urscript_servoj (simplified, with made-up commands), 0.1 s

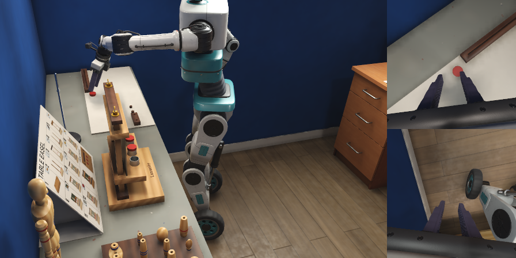R joints -40 26 -16 76 -164 31 14, 20 -341 467, 0 0 -100, 0 100 0, 36. L joints 88 11 -107 77 -109 62 -115, 586 15 872, 36 -5 -93, -16 -99 0, 45. Torso joints 396. Base. Camera 34 1715 1728, 2 -84 -54, -100 -4 3
right: servoj([-0.6986, 0.4471, -0.2721, 1.3239, -2.8546, 0.5428, 0.2493])
right: rq_move(183)
left: servoj([1.5287, 0.1966, -1.8644, 1.3449, -1.9017, 1.0851, -2.0112])
left: rq_move(165)
set_torso([0.396])
set_base([0.000, 0.000, 0.0000])

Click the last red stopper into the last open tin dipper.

right: servoj([-0.6993, 0.4465, -0.2716, 1.3245, -2.8558, 0.5427, 0.2498])
left: servoj([1.5030, 0.1308, -1.8581, 1.2473, -1.8964, 1.0660, -2.0451])
set_base([0.000, 0.000, 0.0002])
